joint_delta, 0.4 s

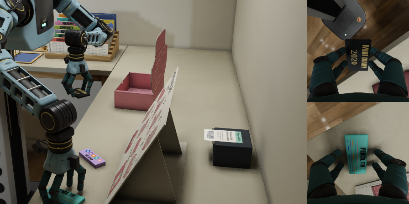R joints 42 81 -65 57 -83 68 86, 363 -659 19, 0 1 -100, 40 92 1, 74, tips 19 -45 131, 19 45 131, -19 44 131, -19 -45 131. L joints 45 23 -87 129 47 -103 -34, 226 14 38, 0 0 -100, 70 72 0, 51, tips 19 34 131, 19 -33 131, -19 -33 131, -19 34 131. Torso joints 705. Base. Camera 658 -1532 655, -7 92 -39, 100 9 3

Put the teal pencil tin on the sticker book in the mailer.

R495493498492501492497497t500506500i500494500m500494500r500506500 L500499500499500500500485t500488498i500517497m500514498r500486498 B500500500
